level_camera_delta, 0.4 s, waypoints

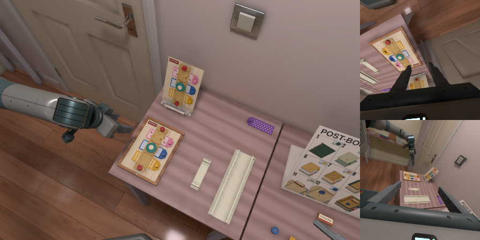R 248 618 5, -57 38 73, 69 -26 67, 128. L -194 821 399, 28 90 33, -75 0 66, 60. Base. Camera 1735, 0 89 45, 100 0 0

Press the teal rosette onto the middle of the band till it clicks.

done
